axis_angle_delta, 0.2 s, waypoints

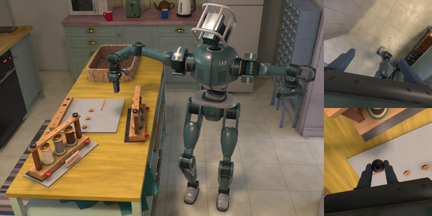R 250 -569 167, 0 0 -100, 100 8 0, 29. L 289 441 219, 0 1 -100, 48 -87 -1, 110. Base. Camera 1982 285 1179, -81 -26 -52, -29 96 -3

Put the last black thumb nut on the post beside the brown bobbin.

right position: -1.0 1.9 1.9; rotation: 0.04 -0.04 1.00 9.0; gripper: 1.7
left position: 0.0 0.0 0.0
base: 0.0 0.0 0.0
